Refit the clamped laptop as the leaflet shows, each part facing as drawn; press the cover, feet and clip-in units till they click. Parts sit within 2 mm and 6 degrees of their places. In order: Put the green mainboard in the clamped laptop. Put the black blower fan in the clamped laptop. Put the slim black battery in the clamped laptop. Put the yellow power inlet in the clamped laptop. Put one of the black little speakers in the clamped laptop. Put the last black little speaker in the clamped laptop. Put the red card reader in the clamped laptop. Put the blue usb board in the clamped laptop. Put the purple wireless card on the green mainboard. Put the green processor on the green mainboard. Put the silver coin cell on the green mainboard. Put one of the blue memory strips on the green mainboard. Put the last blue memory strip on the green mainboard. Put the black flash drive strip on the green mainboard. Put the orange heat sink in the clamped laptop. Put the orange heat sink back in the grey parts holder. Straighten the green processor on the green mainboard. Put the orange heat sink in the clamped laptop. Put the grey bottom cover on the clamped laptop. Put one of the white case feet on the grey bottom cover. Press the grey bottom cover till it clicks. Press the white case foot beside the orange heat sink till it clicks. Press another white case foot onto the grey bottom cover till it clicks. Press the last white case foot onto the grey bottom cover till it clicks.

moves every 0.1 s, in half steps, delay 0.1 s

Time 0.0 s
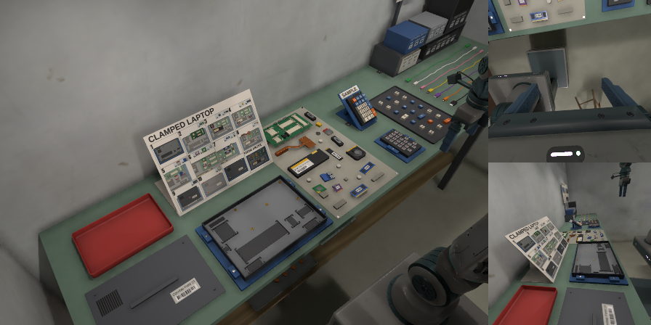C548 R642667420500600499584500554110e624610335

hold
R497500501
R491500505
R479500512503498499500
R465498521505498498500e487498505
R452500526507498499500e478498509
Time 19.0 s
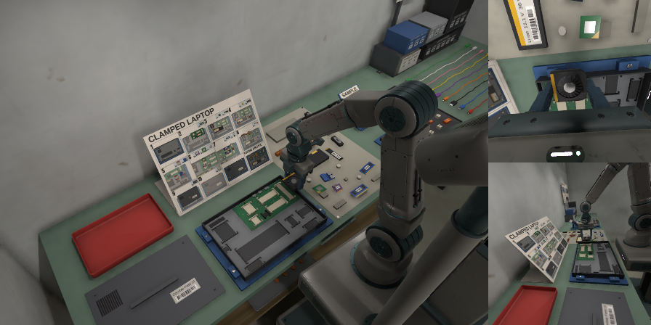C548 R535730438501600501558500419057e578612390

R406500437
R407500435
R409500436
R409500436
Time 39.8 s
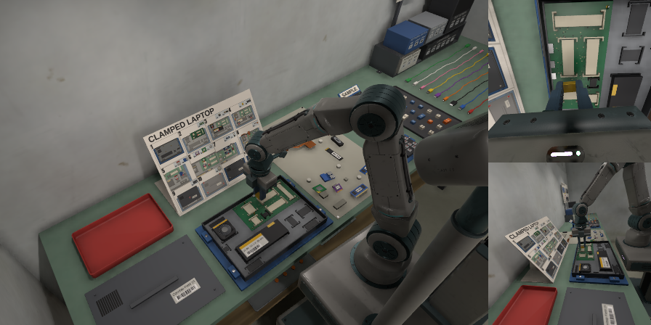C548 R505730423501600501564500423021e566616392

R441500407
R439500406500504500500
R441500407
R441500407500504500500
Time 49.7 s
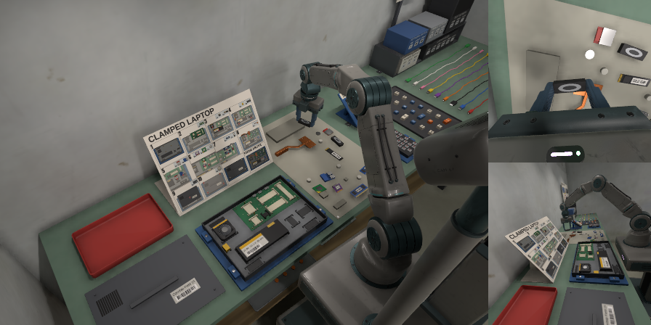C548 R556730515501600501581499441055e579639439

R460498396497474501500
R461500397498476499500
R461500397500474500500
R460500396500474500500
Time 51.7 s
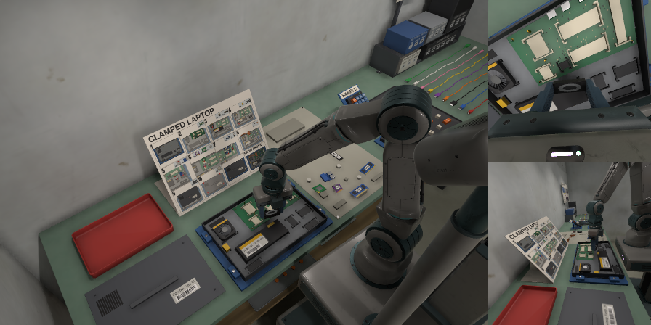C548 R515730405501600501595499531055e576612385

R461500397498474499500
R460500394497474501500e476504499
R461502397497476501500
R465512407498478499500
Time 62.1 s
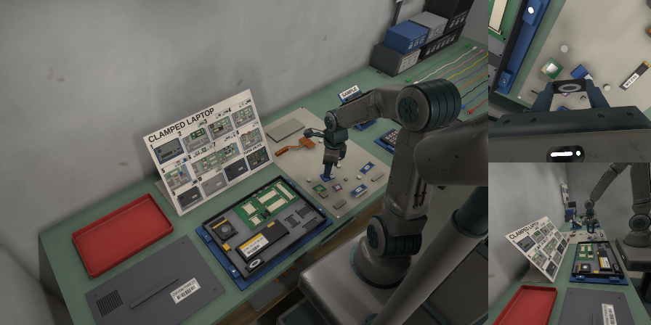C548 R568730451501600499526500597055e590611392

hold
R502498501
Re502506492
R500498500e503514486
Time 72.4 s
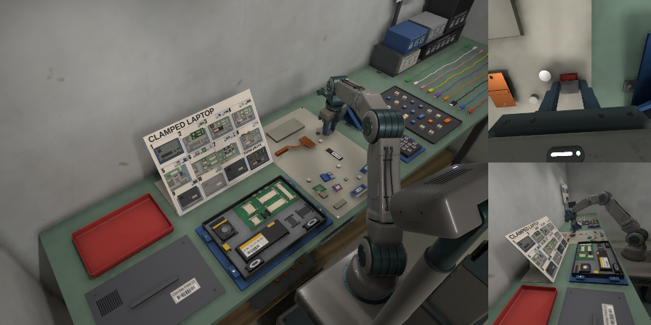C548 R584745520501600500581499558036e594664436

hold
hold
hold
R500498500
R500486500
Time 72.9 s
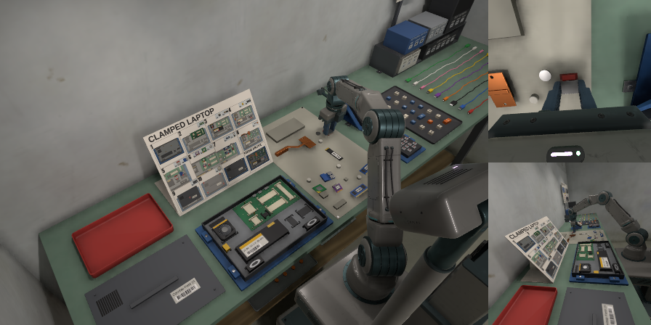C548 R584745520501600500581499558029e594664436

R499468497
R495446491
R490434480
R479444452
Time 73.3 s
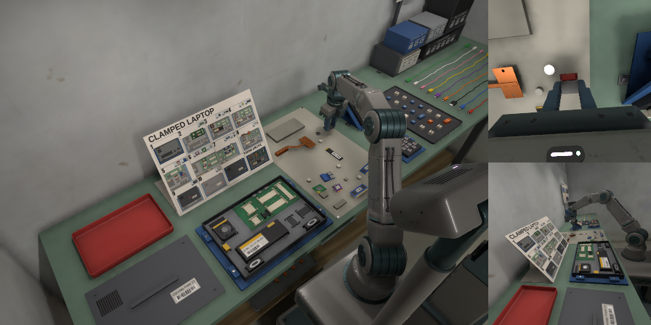C548 R583737519501600501581499558029e594662434

R466464423
R459480407
R456492403
R457498401
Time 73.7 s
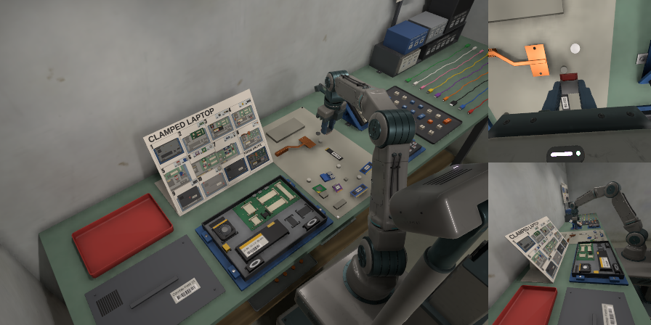C548 R576730503501600501581499558029e592652421

R457500401
R457498401
R457498401
R457498401
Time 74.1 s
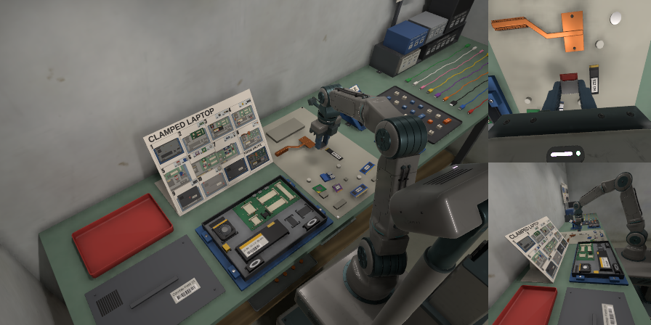C548 R567730482500600501581499558029e590644404

R457500401
R457500401498498499500
R455500400
R457498401
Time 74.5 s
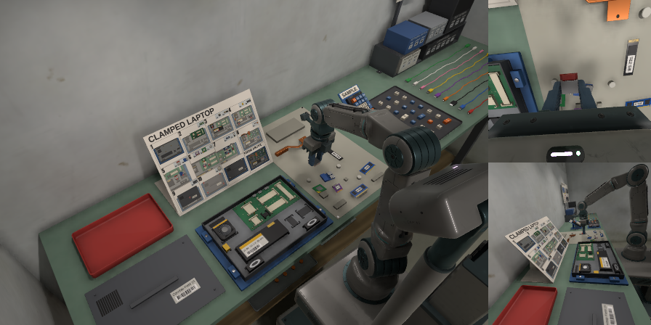C548 R558730460501600501581499559029e590640387

R457498401
R457498401
R454500402
R456500403
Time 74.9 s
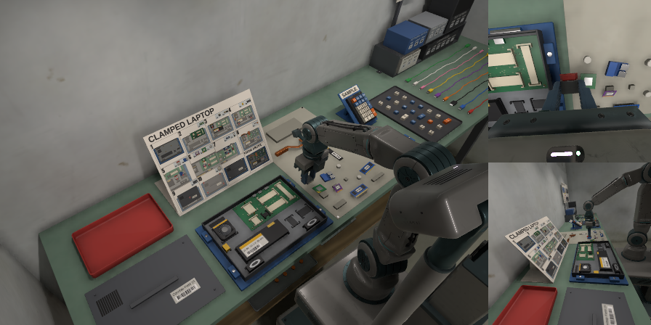C548 R549730439501600501581499559029e591638372

R457500401
R458500399
R457502401e509506449
R462512415
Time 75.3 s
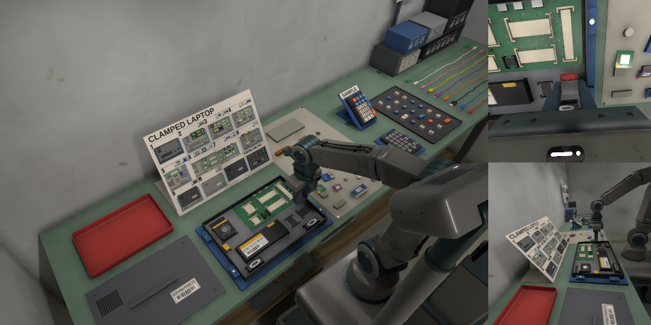C548 R539730418501600501581499559029e594639359

R471524432
R483534461
R494534486
R498522499
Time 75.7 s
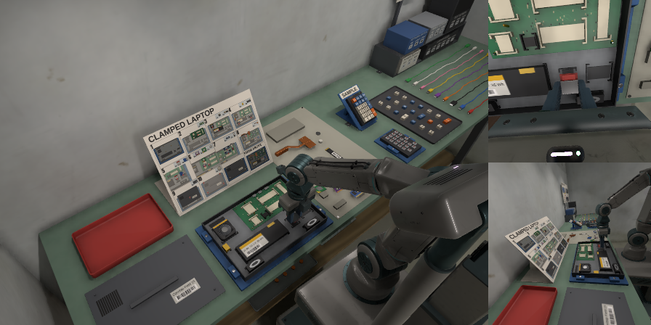C548 R534736406501600501581499559029e595640355

R499508502
hold
R500500500
hold
R500504500
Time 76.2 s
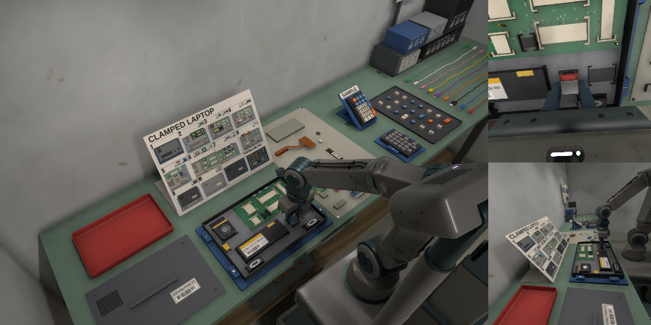C548 R534738406501600500581499559029e594639356

R499508502499500502500
R499512502
R500512500
R500512500
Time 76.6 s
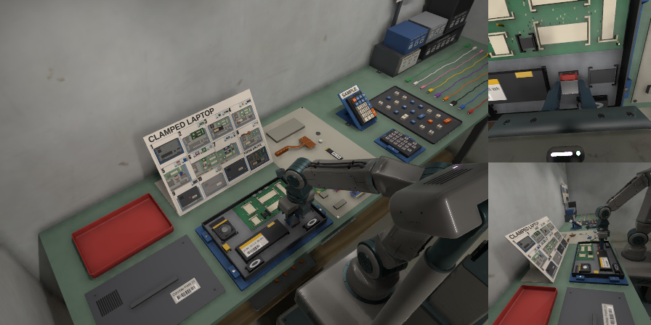C548 R534739406500600500581500559029e594639357

R500516500
R499518502
R499522502
R499524502
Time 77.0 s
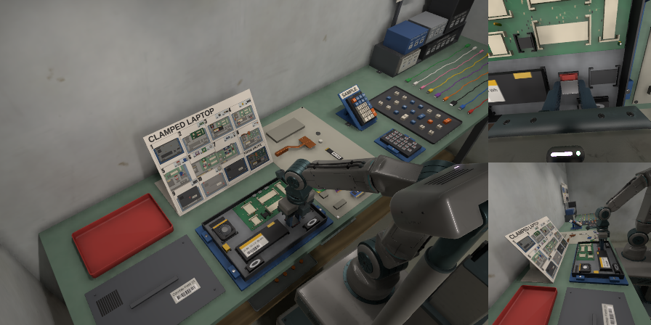C548 R534740406501600500581500559029e593639359

hold
hold
R499508502
R499496502
R500494500
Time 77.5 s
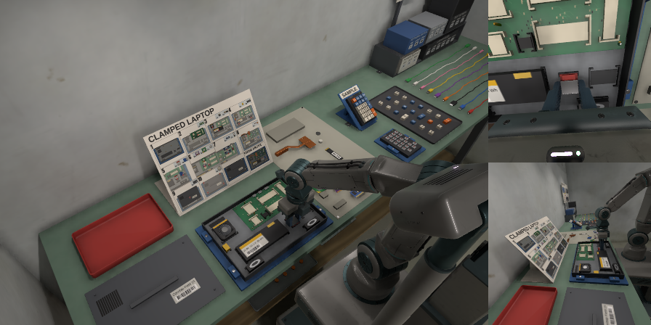C548 R534740406501600500581500559029e593639358

R500494500
hold
hold
R500494500
R500488500
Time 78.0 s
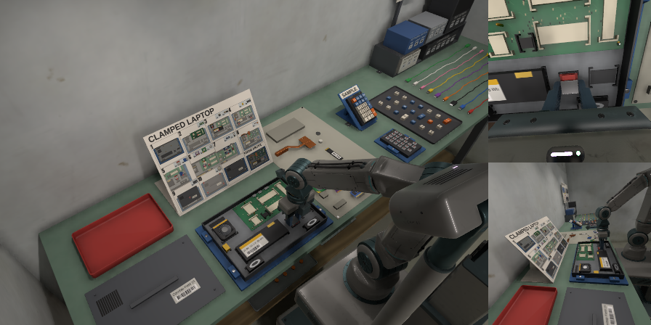C548 R534739406500600500581500559029e594639357

hold
hold
hold
R502506501
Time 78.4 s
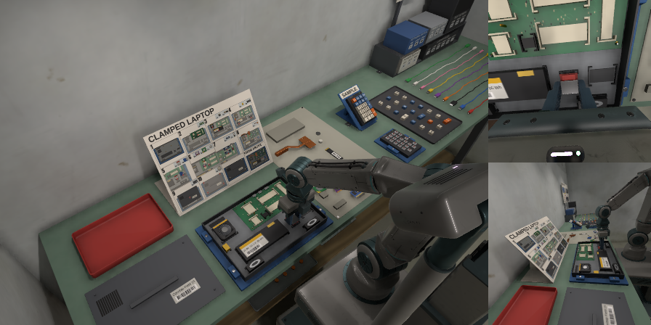C548 R534738406500600500581500559029e594639356

R502510501
R499510502
R499510502
R500514500
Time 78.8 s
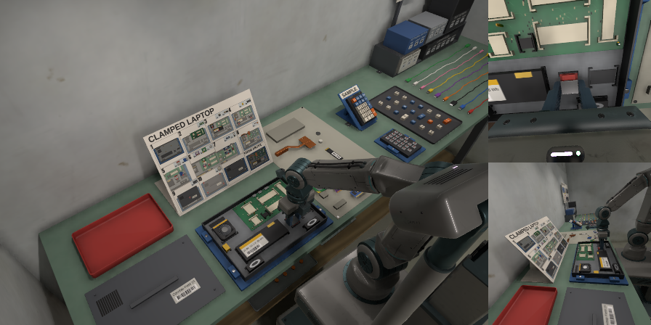C548 R534740406500600500581500559029e594639357

R500518500
R500522500499500497500
R500524500
hold
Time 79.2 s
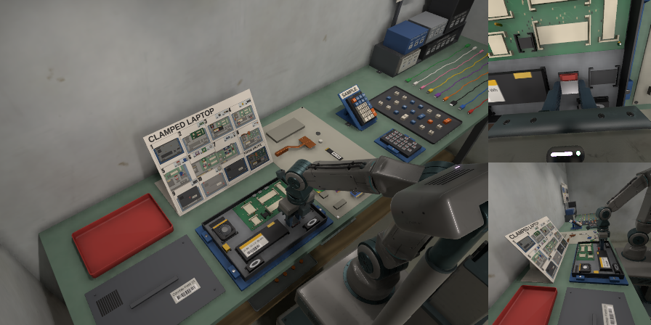C548 R534740406500600501581500559029e594639358

hold
R500510500
R500498500
R500494500
hold
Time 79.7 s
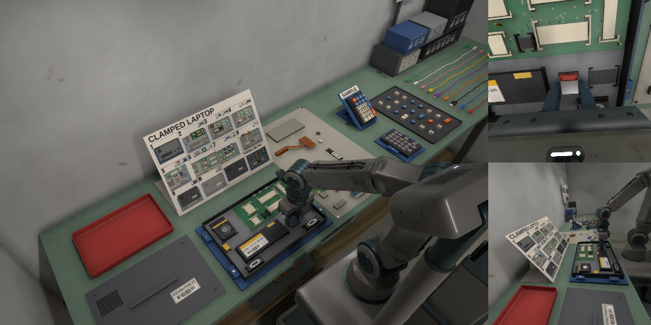C548 R534740406501600500581499559029e594639358

hold
hold
R499502502
R499504502
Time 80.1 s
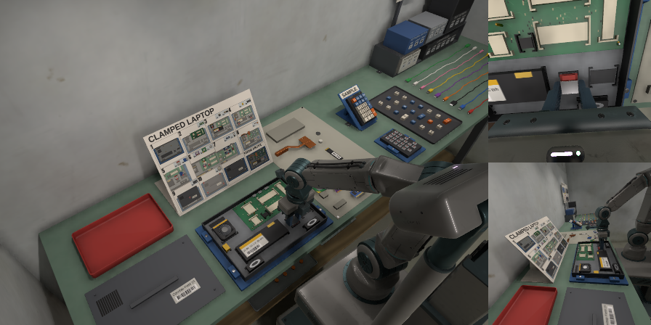C548 R534739406501600500581499559029e594639358

R500504500
hold
hold
R500500500500500500510
R500500500500500500506
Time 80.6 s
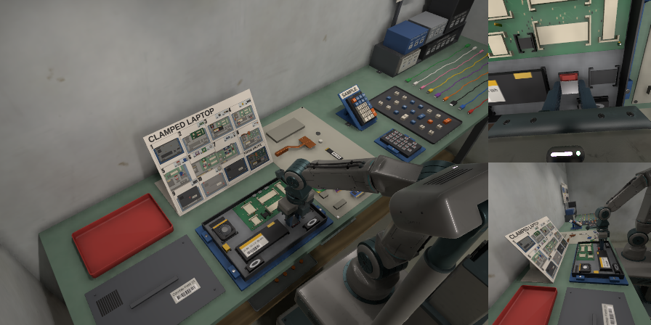C548 R534740406501600500581499559029e593639358

hold
hold
hold
R501490503
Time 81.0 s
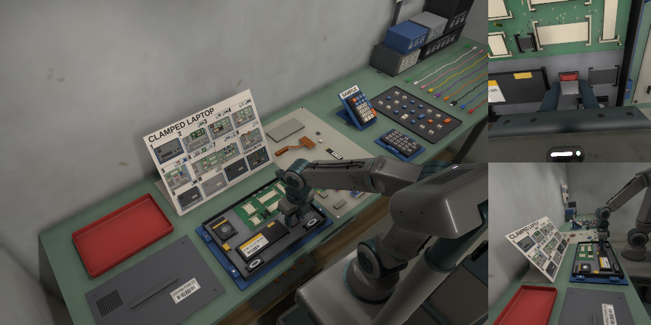C548 R534740406501600500581499559035e593639358

R501482503
R499486502
hold
R500500500
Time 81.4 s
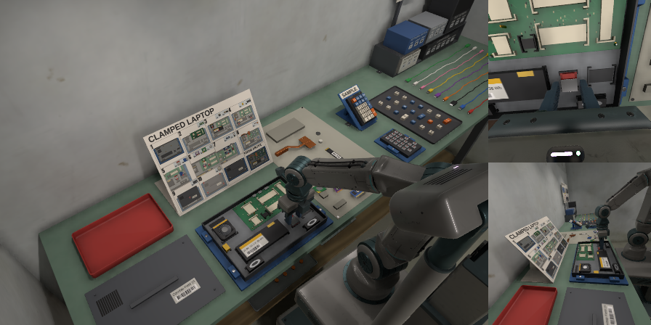C548 R534737407501600500581499559035e594639357

R500500500500500500465
hold
R500500500
hold
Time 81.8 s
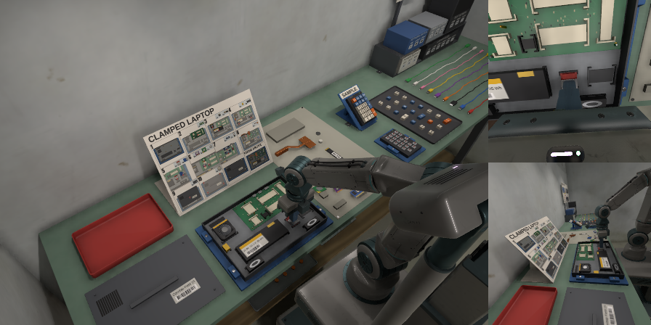C548 R534737407501600500581499559000e594639357

hold
R500506500
R500512500
R502512501
hold
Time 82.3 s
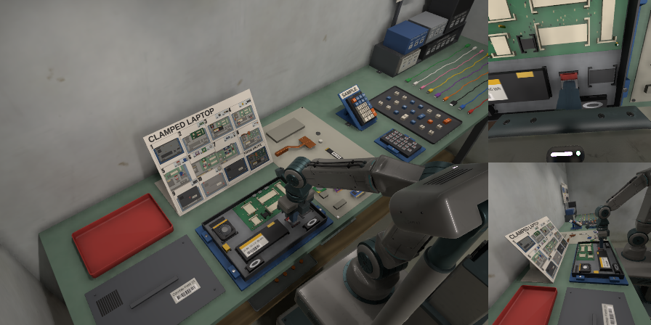C548 R534739407501600500581499559000e594639358

R500506500
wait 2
R500510500
R500516500
R500522500
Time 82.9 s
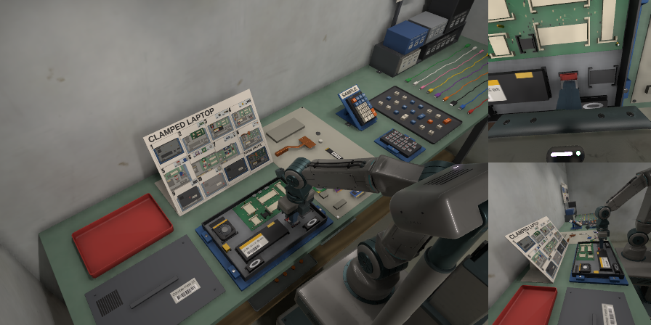C548 R534739407501600500581499559000e594639358

R500526500
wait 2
R500508500
R502488501500498500500
R508466511500486500500
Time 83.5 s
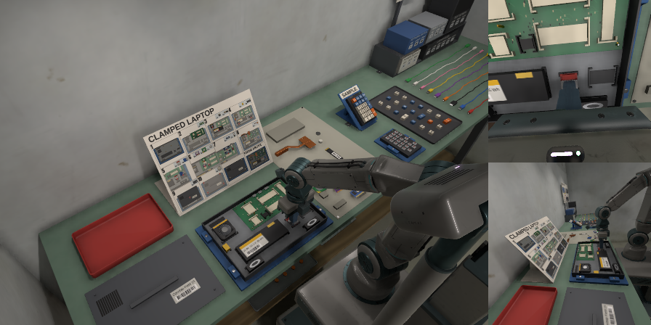C548 R534739407501600500581499559000e594639358

R516450521500474500500
R524458534500468500500
R533474543500464500540
R535488551500462500540
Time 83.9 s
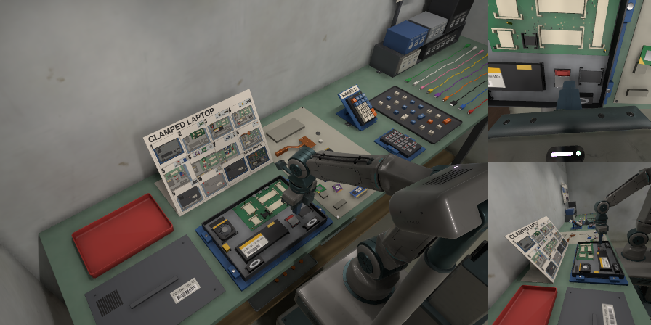C548 R537731411501600500571499571000e596640355

R537496551500462500530
R537498551500464500500
R537500551500464500500
R537500551501462498500
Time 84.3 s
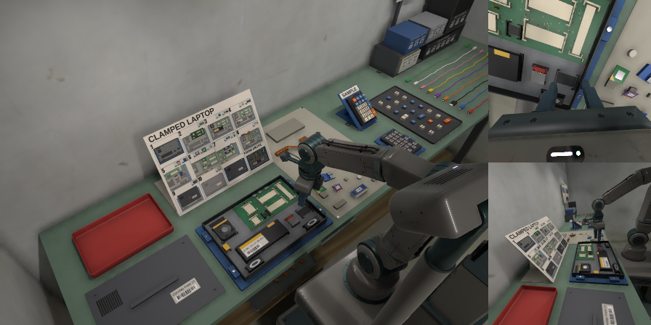C548 R545729421500600500548500588043e596639358

R537500551503462499500
R537500551502464501500
R537502551500464500500
R537500551501464498500
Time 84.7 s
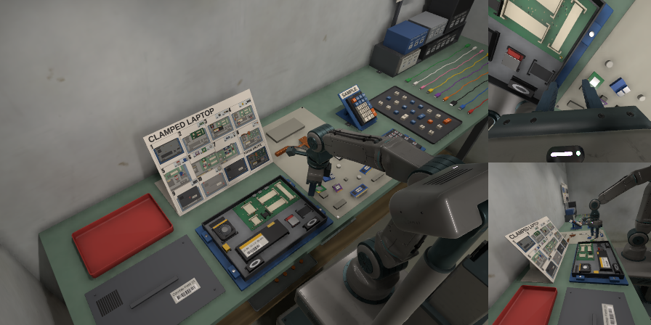C548 R552729432500600500523500597043e595639363

R538500550501462498500
R538500550500462500500
R537502551500464500500
R537506551500464500500
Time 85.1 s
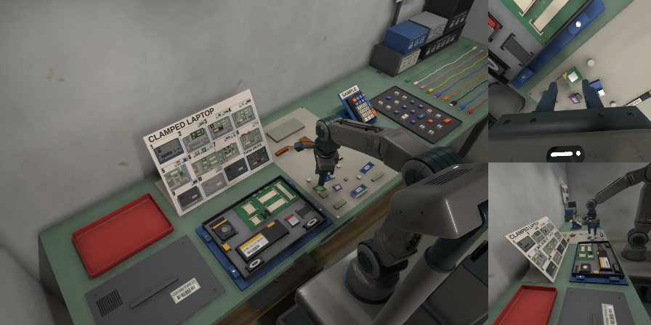C548 R560729443500600500495500600043e594638369

R536510549500462500500
R534518545500464500500
R529524541503468499500
R520532528503480499500
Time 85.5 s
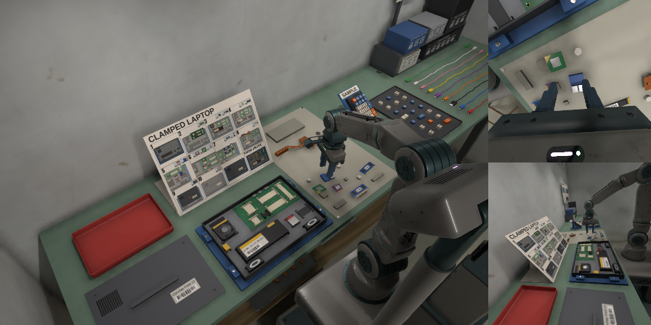C548 R568731453500600499468501595043e592638377

R511532514500490500500
R504522506
hold
hold
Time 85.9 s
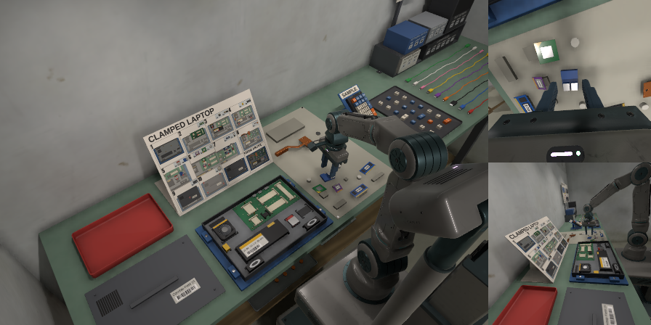C548 R571737457500600499459501591043e591639382

hold
hold
R500510500
R498522499500502500500
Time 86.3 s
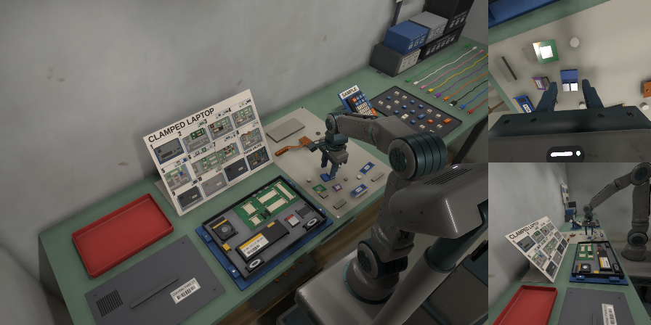C548 R571737457500600500459500591043e591639382

R498530499
R498530499
R501528498
R500522500
